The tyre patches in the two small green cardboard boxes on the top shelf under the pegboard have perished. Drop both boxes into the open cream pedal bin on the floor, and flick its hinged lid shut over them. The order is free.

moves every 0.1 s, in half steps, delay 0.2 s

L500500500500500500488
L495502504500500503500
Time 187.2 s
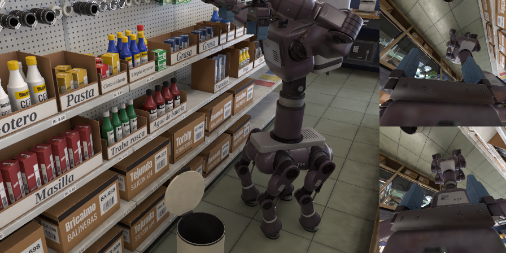C526 R546576718500600500475500597094e527554799 L567578617501600500475500597094e644564597

L489504512501502506500
L476510525499504512500
L461516538500506520500e488500499
L444522551500508527500e480504497
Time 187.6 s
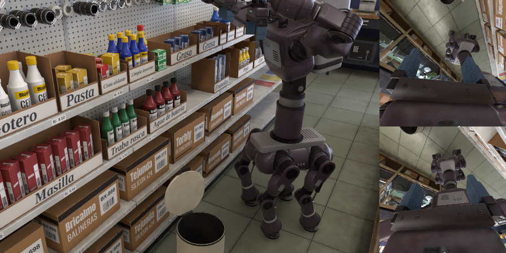C526 R547576718500600500475500597094e527554799 L565579619498600500476499597083e644563597

L431528558499510532500
L423528562499512534500
L419528564499516534500
L417528563498518536500
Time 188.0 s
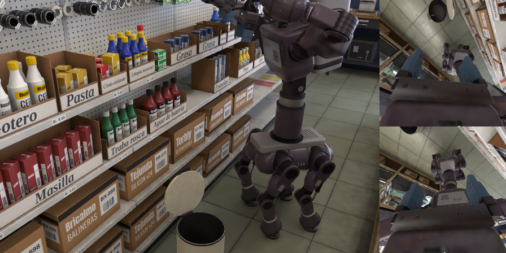C526 R546576718500600500475500597094e527554799 L552584629478597500483496598082e640563597

L414530561499518534500
L413532559499520534500
L409532557499522534500
L411532555499522532500e444486515
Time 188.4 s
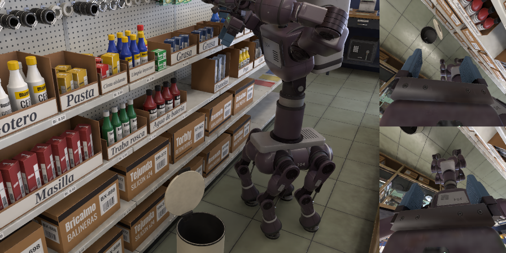C526 R547576718500600500475500597094e527554799 L534590642455589503496495600082e631560599

L409534554500522530500e438486519
L408534556502524531500
L407536553503526530500
L409538554503526530500
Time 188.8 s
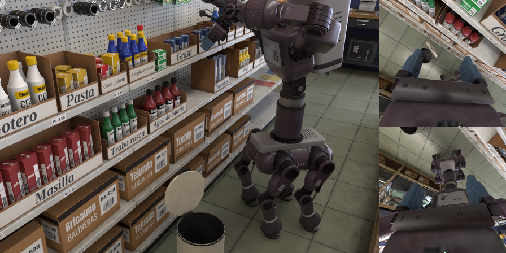C526 R547576718500600500475500597094e527554799 L518596653439578509511497599082e618557602

L412538554506526529500
L413538555507526528500e424522525
L413538555510526527500
L421538551509524524500
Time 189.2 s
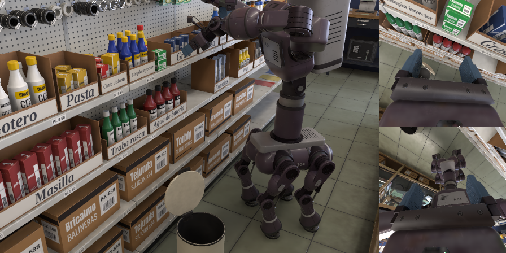C526 R547576718500600500475500597094e527554799 L496605666426562526533499594082e602560606

L435534543509520522500
L453524532508516516500
L472516521507510510500
L484506511
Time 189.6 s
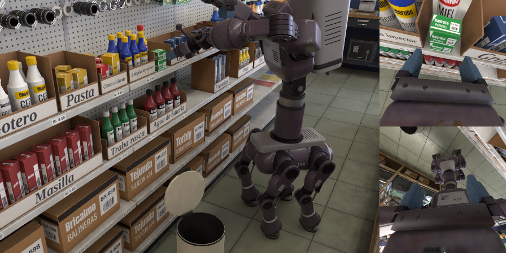C526 R546576718500600500475500597094e527554799 L480613676423547542548500588082e587567611

L493504502500502503500
hold
L500500500
hold
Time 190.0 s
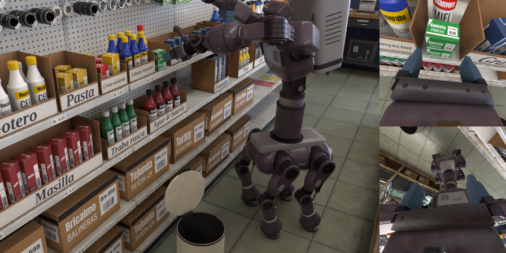C526 R546576718500600500475500597094e527554799 L477614678423544546551500586082e583570612

L494502501
L486508505
L477516510502500501500
L465522516
L460524520
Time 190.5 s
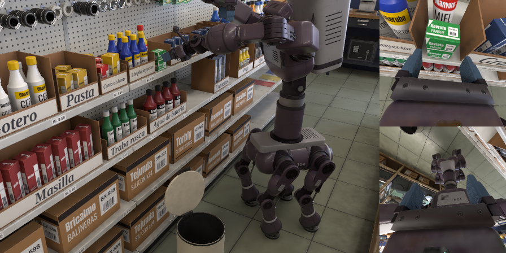C526 R547576718500600500475500597094e527554799 L476615678422544546551500586082e582571613

L459522524
L462518524
L466518519
L472516514
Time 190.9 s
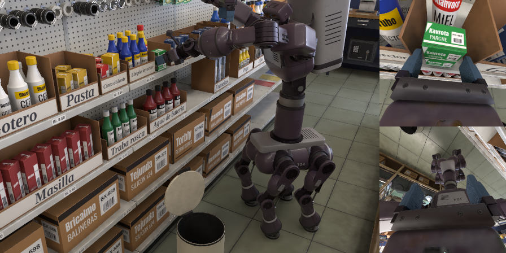C526 R546576718500600500475500597094e527554799 L468620682422543546551500586082e574575618

L479512512
L487504508500498500500
hold
L498500499
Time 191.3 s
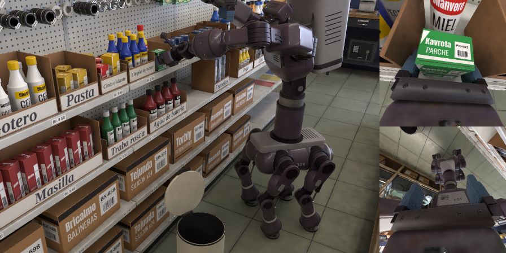C526 R546576718500600500475500597094e527554799 L462623686422543546551500586082e569577623

L500500500500500500478
hold
hold
hold
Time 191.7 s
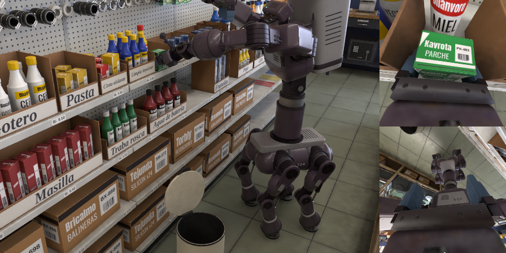C526 R546576718500600500475500597094e527554799 L461623686422543546550500586082e568578623

hold
hold
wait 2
L500500500
hold
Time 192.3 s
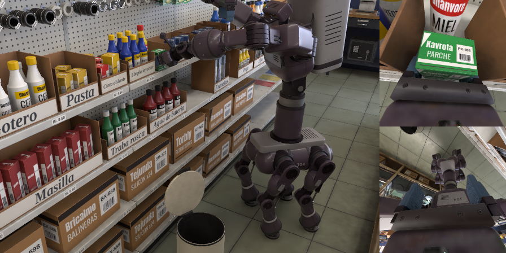C526 R546576718500600500475500597094e527554799 L461623686422543546550500586070e568578623

hold
L500496500e500484507
L500490500e501476508
L501482498e502476507
L504480498e505480504
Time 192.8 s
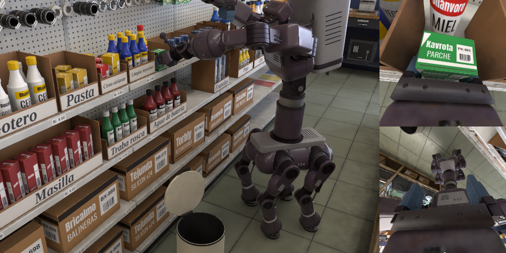C526 R546576718500600500475500597094e527554799 L461623686422543546550500586070e568577624

L502486497e505484504
L503492500e502494501
hold
hold
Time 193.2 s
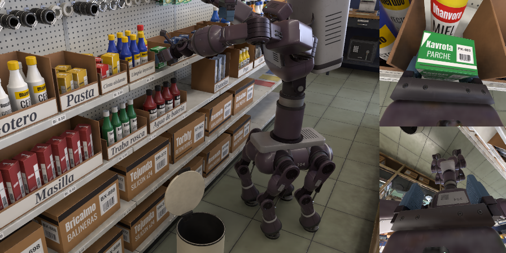C526 R547576718500600500475500597094e527554799 L462620686422543546550500586070e569573625

L501500498
L511496496
L521496488
L536496479
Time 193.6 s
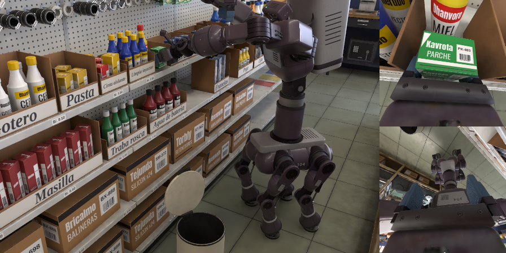C526 R546576718500600500475500597094e527554799 L462620686422543546550500586070e569573625

L550496467
L563500463498502499500
L569510459496504499500
L557546461484508498500
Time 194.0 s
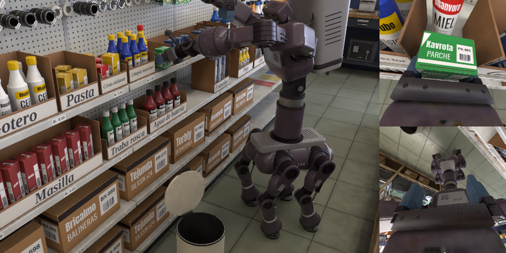C526 R546576718500600500475500597094e527554799 L469619682422543545550500586070e575575617

L542582464472512497500
L531600466468514496500
L528602466467516498500
L527600465468518499500
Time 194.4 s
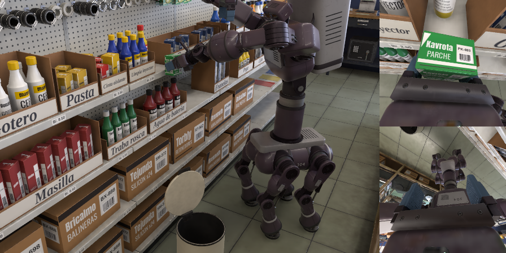C526 R547576718500600500475500597094e527554799 L481628674425549544555509583070e584575610

L524600465468516499500
L522602464468516499500
L519602464470516500500
L518600463470516500500
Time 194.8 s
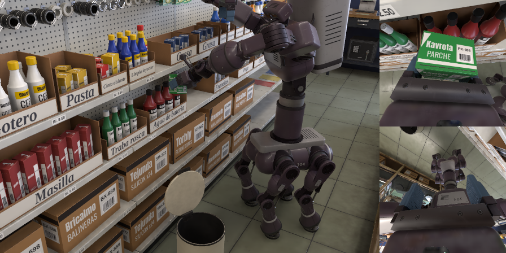C526 R547576718500600500475500597094e527554799 L487650666431560540565527571070e582578610

L519600462470516500500
L516598462469518502500
L516600462469518502500
L515600461470516503500
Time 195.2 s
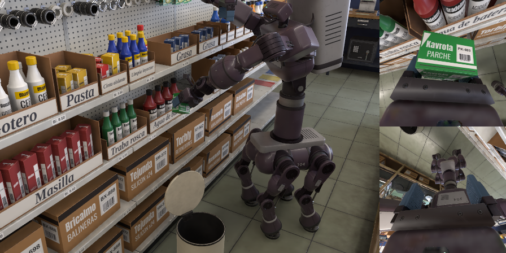C526 R546576718500600500475500597094e527554799 L491672658436569534573541555070e580587609

L517600460472516501500
L517598460470516500500
L517598460469516502500
L517598460469516502500e494566508
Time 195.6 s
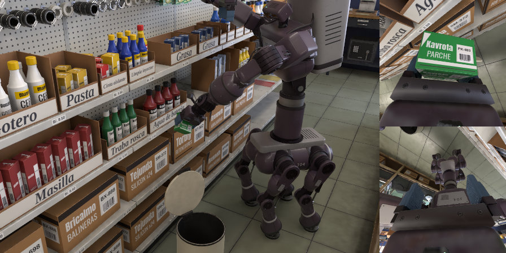C526 R546576718500600500475500597094e527554799 L494694650440575526579551534070e578600609

L519598459469516502500e496566509
L519596459469516502500e499568512
L521598458469516502500e502572511
L520596457469514502500e505572514
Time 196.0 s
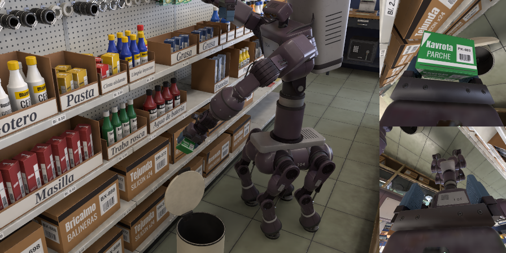C526 R546576718500600500475500597094e527554799 L498715641442580515581557511070e577613611

L523596457467514500500e505576516
L523594457467514500500
L525594456466514499500
L527592455464512501500
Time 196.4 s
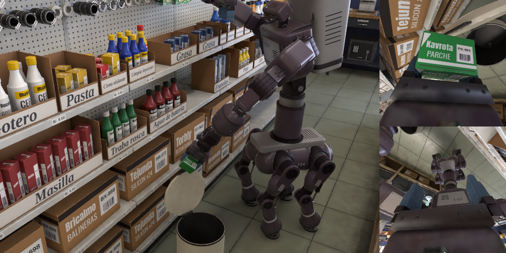C526 R546576718500600500475500597094e527554799 L502734633443582504581558491070e577629614

L527592455464512501500
L531590453466512499500
L531584456467510498500
L530572460468508499500
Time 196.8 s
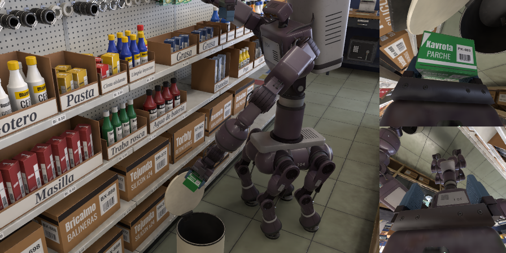C526 R546576718500600500475500597094e527554799 L508757622443581487579551465070e580646620

L526560469473506500500
L518542476481504498500
L511526486488502499524
L503510492
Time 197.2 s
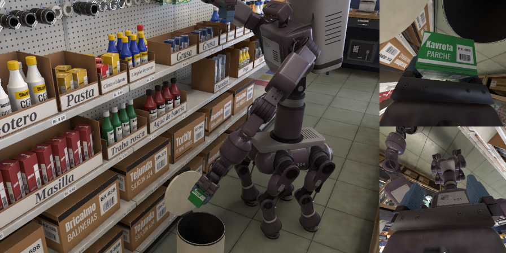C526 R546576718500600500475500597094e527554799 L515773614443577473577539449070e584662630

hold
hold
hold
hold
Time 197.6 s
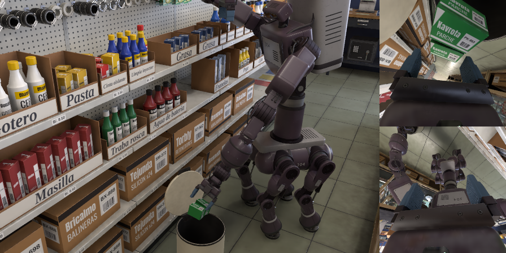C526 R547576718500600500475500597094e527554799 L516777612443576470576536447092e585667634

hold
hold
L504494508498504499500
L508486519497508498500
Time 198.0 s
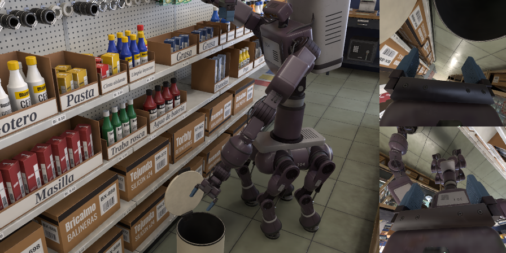C526 R546576718500600500475500597094e527554799 L516777612443576470576536447094e585667634

L513474535494514498500e485456466
L520462550492520497500
L526450565489528494500
L531442576486532495500
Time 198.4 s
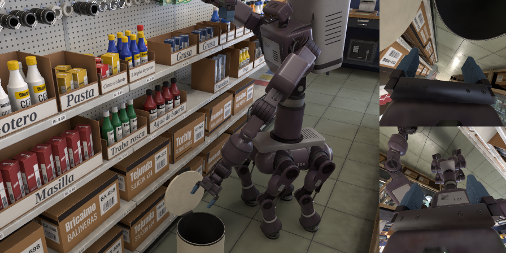C526 R546576718500600500475500597094e527554799 L517775615442576471575535443094e583661629

L533440582486534495500
L526442585486534495500
L498458586490526497500e461462515
L471480586494514498500
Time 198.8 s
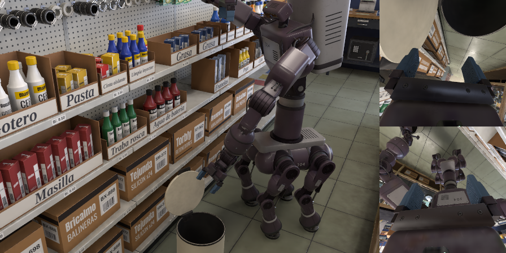C526 R547576718500600500475500597094e527554799 L524762632439576478560526424094e579647621

L450504573498506499500
L444520551
L451538515
L464548485
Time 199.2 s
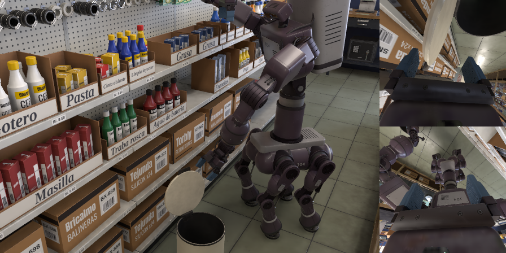C526 R546576718500600500475500597094e527554799 L519757649438576482550520416094e571644628

L491544456
L517530438
L543516420e537504458
L559506415e541492443
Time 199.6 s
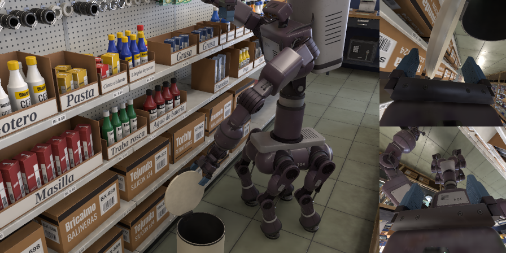C526 R546576718500600500475500597094e527554799 L512766647438576482550521416094e571653635

L570490420
L575470437
L577448458
L578438476
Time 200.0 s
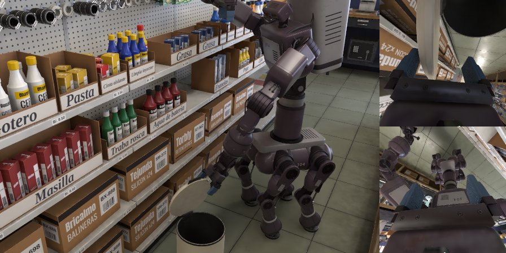C526 R546576718500600500475500597094e527554799 L522768632438576482550521416094e580651623

L572430497
L564424511e524432455
L556430515e518438466
L548440513
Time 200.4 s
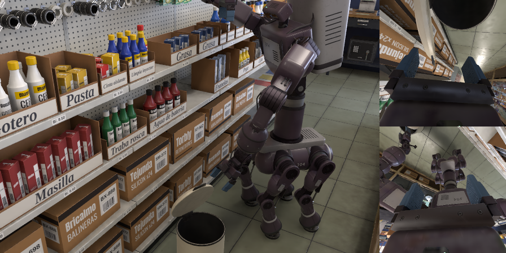C526 R547576718500600500475500597094e527554799 L540754625438576482550521416094e589638609

L534460511
L520476507e520484483
L509490504e516496489
hold
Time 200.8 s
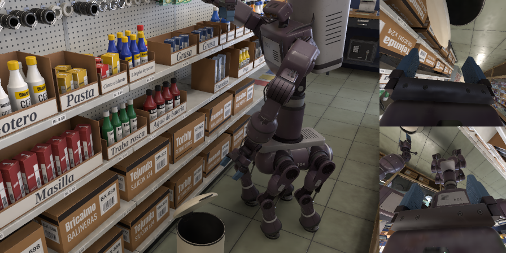C526 R547576718500600500475500597094e527554799 L550741628438576482550521416094e593628602

hold
hold
hold
hold
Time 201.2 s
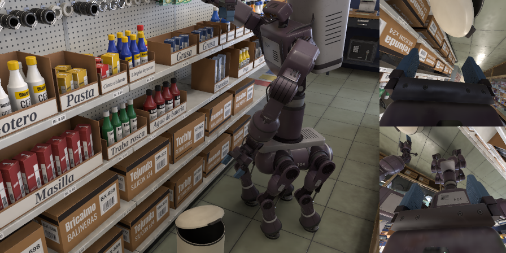C526 R547576718500600500475500597094e527554799 L551740628438576482550521416094e595627601

hold
hold
hold
hold
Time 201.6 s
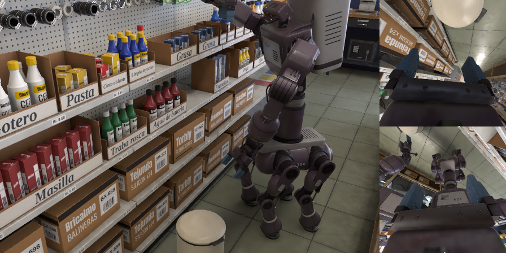C526 R547576718500600500475500597094e527554799 L551740628438576482550521416094e595627601

hold
hold
hold
hold
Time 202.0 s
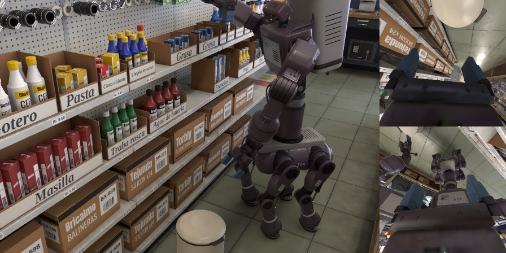C526 R546576718500600500475500597094e527554799 L551740628438576482550521416094e595627601

hold
hold
hold
hold
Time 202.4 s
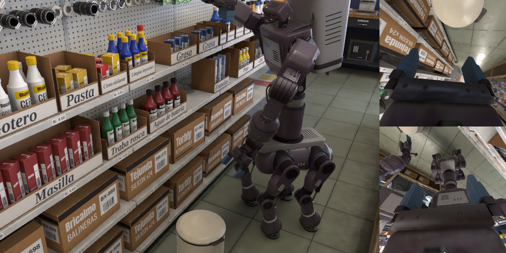C526 R546576718500600500475500597094e527554799 L551740628438576482550521416094e595627601

done
